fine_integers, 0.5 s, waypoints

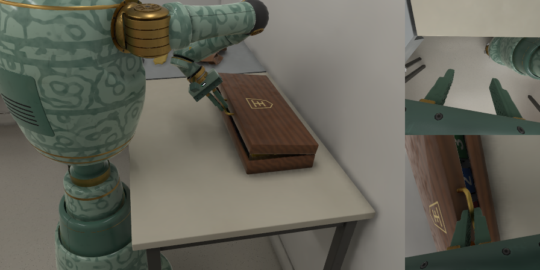R 401 -242 907, 26 -60 -76, -55 56 -63, 8. L 335 227 1003, 1 0 -100, -85 -53 -1, 60. Base. Camera -564 -796 1537, 69 45 -56, 56 -83 1
40072,-24218,90713,-9888,27309,-10721,772,33475,22738,100269,-27414,15241,-82,5982,0,0,0

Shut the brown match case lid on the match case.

39701,-23926,88633,-9795,27215,-10760,29,33454,22729,100274,-27412,15240,-85,5982,-4,-6,3
